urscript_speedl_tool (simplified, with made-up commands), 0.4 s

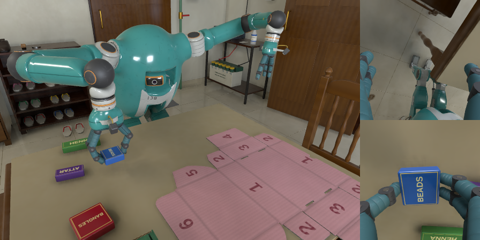R -197 402 569, 0 100 0, -84 0 -54, 50, tips 0 -34 145, 12 33 146, -12 33 147. L 376 320 1063, -13 99 -11, -55 -17 -82, 126, tips 0 75 145, 12 -74 147, -12 -74 147. Base. Camera 475, 0 46 89, 100 0 0

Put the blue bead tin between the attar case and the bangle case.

right: speedl(in_tool([0.115, 0.205, 0.016, 0.00, 0.00, -0.02]), a=5)
right: rq_move(184)
right: set_thumb([0.000, 0.000, 0.000])
right: set_index([0.000, 0.000, 0.000])
right: set_middle([0.000, 0.000, 0.000])
left: speedl(in_tool([0.000, 0.000, 0.000, 0.00, 0.00, 0.00]), a=5)
left: rq_move(0)
left: set_thumb([0.000, 0.000, 0.000])
left: set_index([0.000, 0.000, 0.000])
left: set_middle([0.000, 0.000, 0.000])
set_base([0.000, 0.000, 0.000])
